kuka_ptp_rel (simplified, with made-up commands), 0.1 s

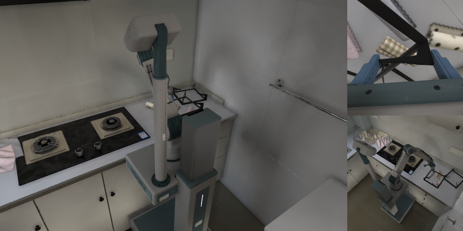R joints 0 40 -34 106 27 23 -1, 551 -278 115, 19 -29 -94, 73 68 -6, 85. Torso joints 543. Base. Camera -724 539 996, 68 -47 -56, -56 -83 2

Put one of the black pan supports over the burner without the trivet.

PTP_REL {A1 -3.86, A2 0.18, A3 -1.39, A4 0.44, A5 -0.13, A6 0.46, A7 2.85}
GRIP(75.4)
